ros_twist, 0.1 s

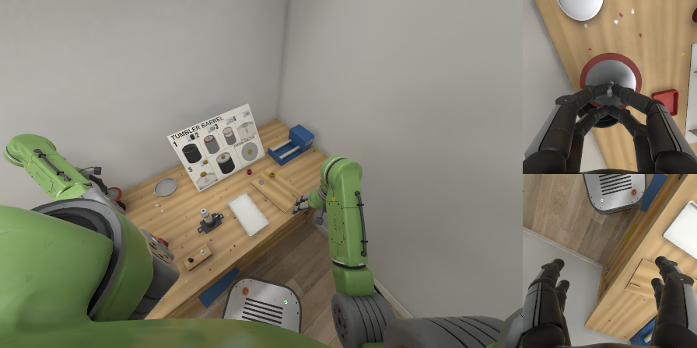R 400 -117 169, 0 0 -100, 18 98 0, 126, tips 18 -74 147, 18 74 147, -18 74 147, -18 -74 147. L 299 717 160, 0 -2 -100, -83 -56 1, 2, tips 18 9 146, 18 -10 146, -18 -6 146, -18 4 146. Base. Camera 104 19 765, 58 13 -80, 22 -98 0

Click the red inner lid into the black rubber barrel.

right_twist: {linear: {x: 0.000, y: 0.000, z: 0.000}, angular: {x: 0.00, y: 0.00, z: 0.00}}
right_gripper: {position: 0.126}
right_thumb: {thumb_x: 0.000, thumb_y: 0.000, thumb_z: 0.000}
right_index: {index_x: 0.000, index_y: 0.000, index_z: 0.000}
right_middle: {middle_x: 0.000, middle_y: 0.000, middle_z: 0.000}
right_ring: {ring_x: 0.000, ring_y: 0.000, ring_z: 0.000}
left_twist: {linear: {x: -0.068, y: 0.173, z: -0.036}, angular: {x: 0.00, y: -0.03, z: 0.59}}
left_gripper: {position: 0.000}
left_thumb: {thumb_x: 0.000, thumb_y: 0.000, thumb_z: 0.000}
left_index: {index_x: 0.000, index_y: 0.000, index_z: 0.000}
left_middle: {middle_x: 0.000, middle_y: 0.000, middle_z: 0.000}
left_ring: {ring_x: 0.000, ring_y: 0.000, ring_z: 0.000}
cmd_vel: {linear: {x: 0.000, y: 0.000}, angular: {z: 0.00}}
